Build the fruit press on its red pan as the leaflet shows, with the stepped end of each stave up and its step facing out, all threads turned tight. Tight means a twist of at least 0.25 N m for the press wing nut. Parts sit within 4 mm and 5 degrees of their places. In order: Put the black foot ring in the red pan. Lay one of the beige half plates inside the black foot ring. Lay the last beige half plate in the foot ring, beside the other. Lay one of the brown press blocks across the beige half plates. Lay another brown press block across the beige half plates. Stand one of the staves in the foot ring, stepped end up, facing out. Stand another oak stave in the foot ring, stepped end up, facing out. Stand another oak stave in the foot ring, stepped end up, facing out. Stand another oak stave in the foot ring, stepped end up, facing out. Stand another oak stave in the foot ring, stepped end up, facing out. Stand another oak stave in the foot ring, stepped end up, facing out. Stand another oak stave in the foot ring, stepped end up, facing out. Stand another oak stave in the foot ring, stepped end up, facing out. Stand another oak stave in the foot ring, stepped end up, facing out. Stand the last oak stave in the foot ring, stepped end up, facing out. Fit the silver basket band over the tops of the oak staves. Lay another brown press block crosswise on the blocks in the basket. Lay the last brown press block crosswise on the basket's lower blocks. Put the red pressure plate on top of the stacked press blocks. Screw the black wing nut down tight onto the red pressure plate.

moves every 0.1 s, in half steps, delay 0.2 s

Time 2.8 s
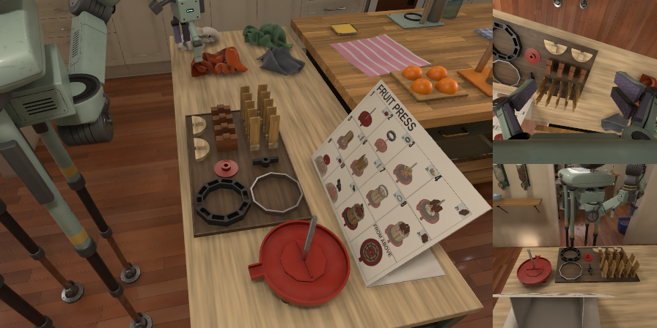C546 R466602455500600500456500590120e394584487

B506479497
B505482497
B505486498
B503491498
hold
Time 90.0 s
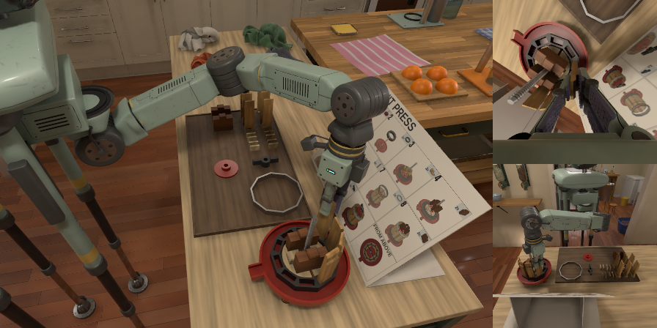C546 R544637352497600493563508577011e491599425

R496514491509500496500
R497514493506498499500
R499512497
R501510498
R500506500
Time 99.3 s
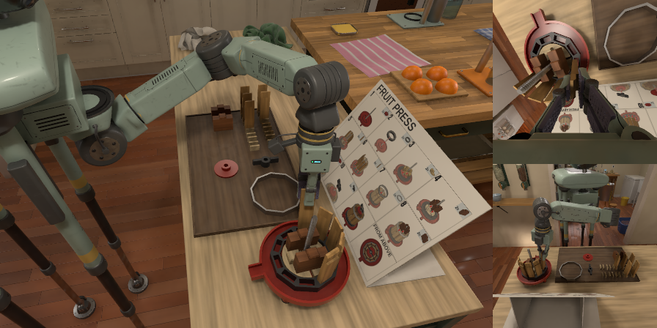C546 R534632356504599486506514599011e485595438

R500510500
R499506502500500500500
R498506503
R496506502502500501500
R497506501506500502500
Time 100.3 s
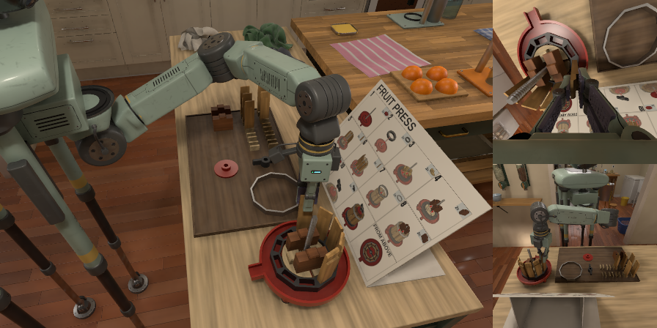C546 R534637355502600493506506600011e487595433

R503514495506500502500
R502512497
R501510498
R500506500
hold
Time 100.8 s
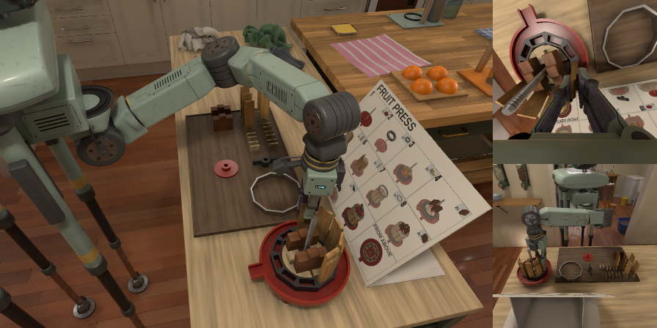C546 R535640353500600500505500600011e489595429

R500502500
hold
R500502500500500500512
hold
hold
hold
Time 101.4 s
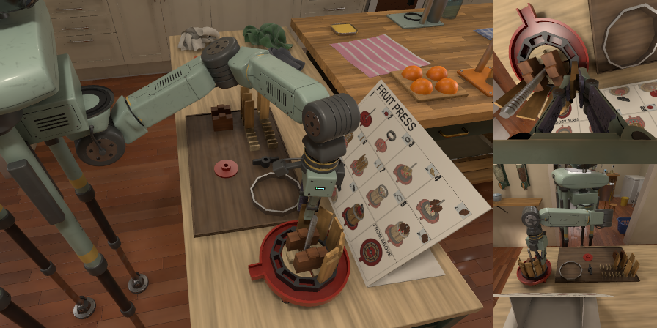C546 R535641353500600500506500600013e489596429

R500496500
R500476500
R500452500
R498442503
R495448511
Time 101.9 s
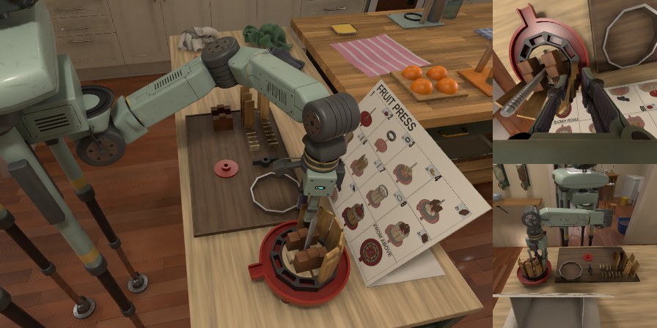C546 R535636353500600500505500600023e488594428

R489462536500498500500
R483474565500494500500
R472488596500492500500
R465500618500492500500
R462508627500492500500e433504605
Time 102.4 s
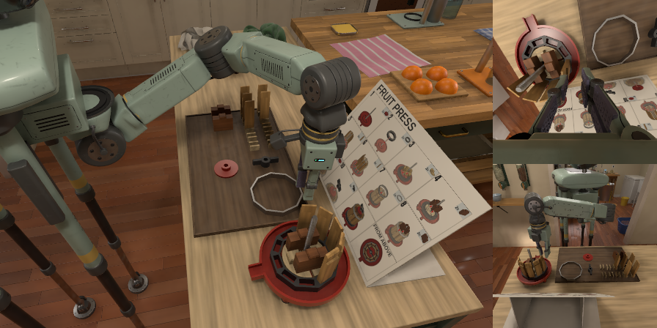C546 R531627366500600500502500600023e482590438

R462510627501494503503
R463510626501494503500
R462512630501492503500
R464512627502492501500
R463512626502492501500
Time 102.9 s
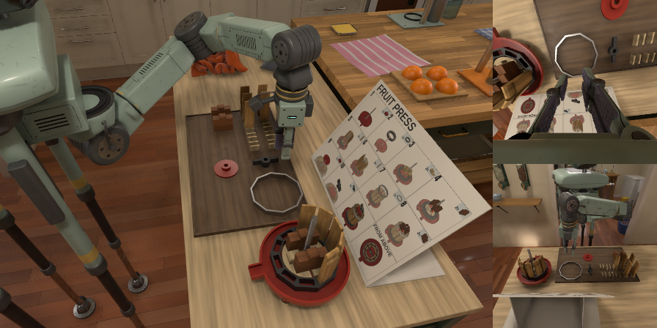C546 R522629396501600499496501600026e463593464

R462512627502492501500e413522563
R462512630502492501500e409516554
R463510628502492501500e400496541
R463512626501492503500e403498533
R464510619501494503500e419510527
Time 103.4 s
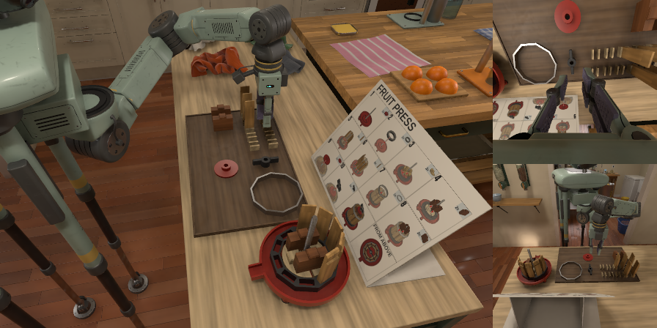C546 R511632433501600500488500599026e439598480

R467510614502494501500
R475506588500494500500
R482504562
R491504532502498501500
hold
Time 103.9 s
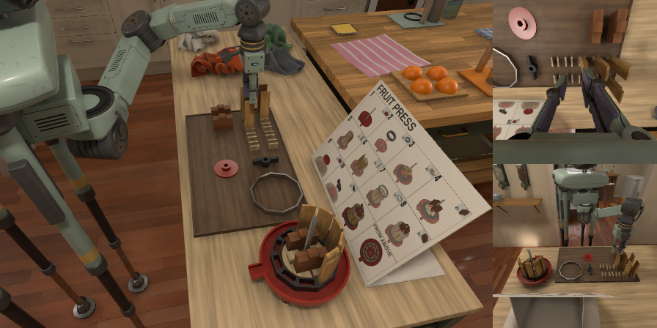C546 R504634457500600499483501599026e422602485

hold
hold
R503516499
R503534499e491494499
R503546499e485488498
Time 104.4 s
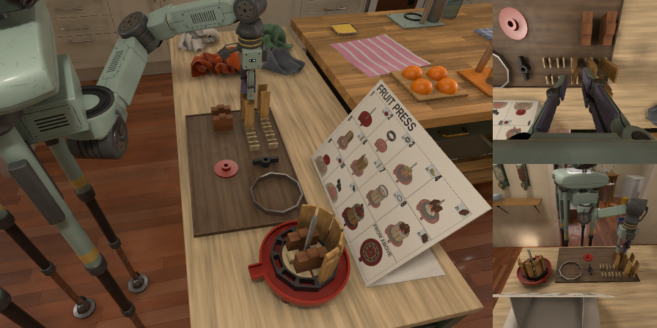C546 R504635460500600500483500598026e422603485

R500544500e486496500
R500542500
R500538500
R500524500500498500500
hold
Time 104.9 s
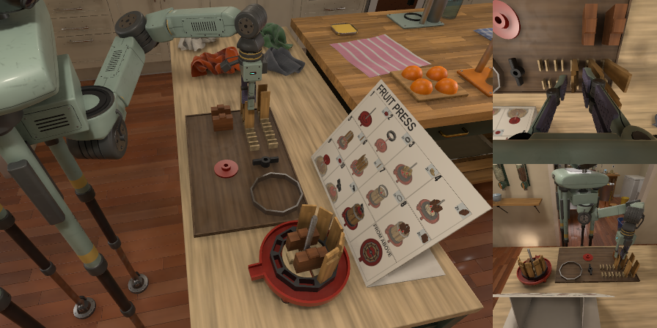C546 R504647460500600500483500598026e420603486

hold
R500498500501500498474
hold
R500500500500500500500
hold
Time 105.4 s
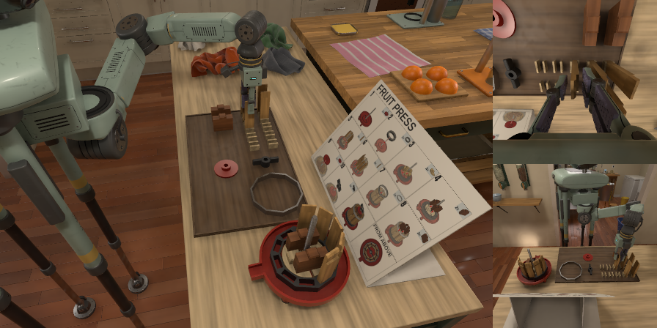C546 R504648460500600501482499598024e419604486

hold
hold
hold
hold
hold
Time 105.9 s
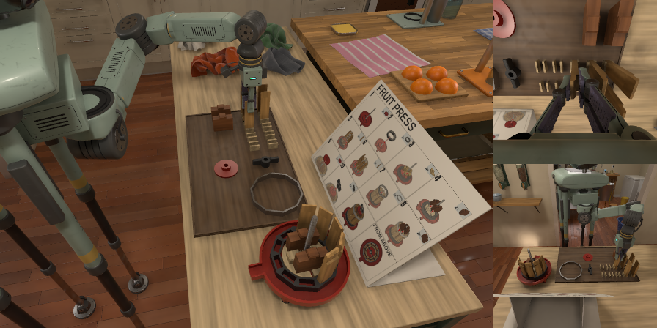C546 R504648460500600501482499598011e419604486

hold
R500482500
R499464497
R502460489
R504468474500498500500
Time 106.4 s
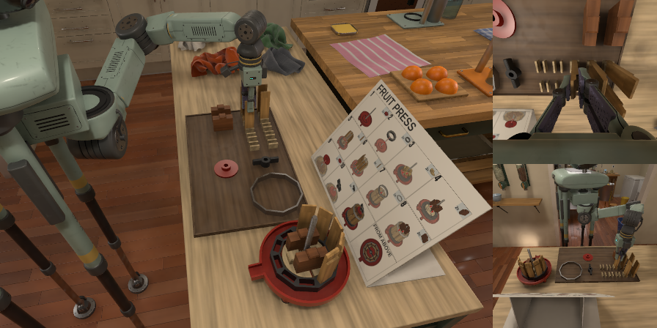C546 R504644460500600501482500598011e420602485

R511478445500494500500
R515484417498492499500
R518488393497490498500
R520488380497488498500e553468477
R521490378495486497500e556466472
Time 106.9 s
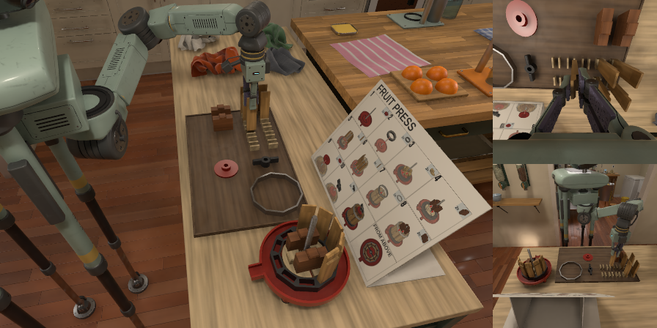C546 R506639446501600500478500597011e427596482

R520490375493486496500e567486474
R519490377492488495500e575506475
R522490376492488495500e579506469
R523490375492486495500e586510462
R522490376493486496500e581500454
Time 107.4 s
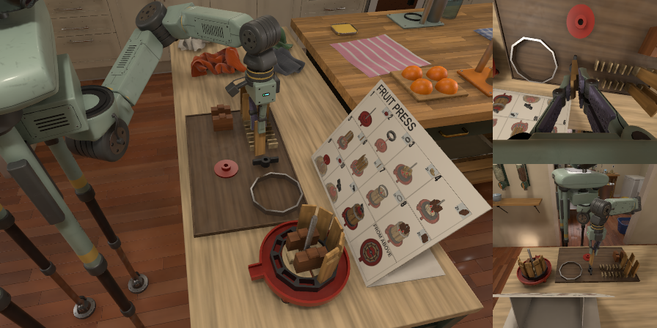C546 R512636411504600496465506594011e446593474

R520490375494488494500e588508447
R521490378494488494500e584506439
R522490379494488494500e582504431
R521490381495488497500e580506423
R521494385497488498500e570498416
